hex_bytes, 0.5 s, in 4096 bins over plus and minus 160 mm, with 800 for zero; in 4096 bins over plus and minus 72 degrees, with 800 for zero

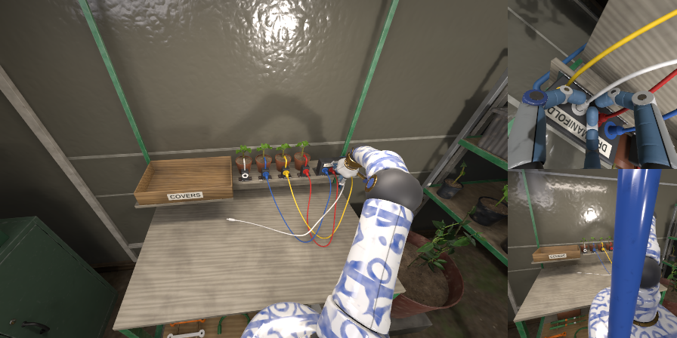R 413 598 716, 12 84 54, -97 22 -13, 15, tips 0 -19 132, 10 7 131, -13 8 130. Base. Camera 795, 0 62 79, 100 0 0

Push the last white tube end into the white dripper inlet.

8A87E86FD800800800B608007F17F68138037FE7EF809803800800800
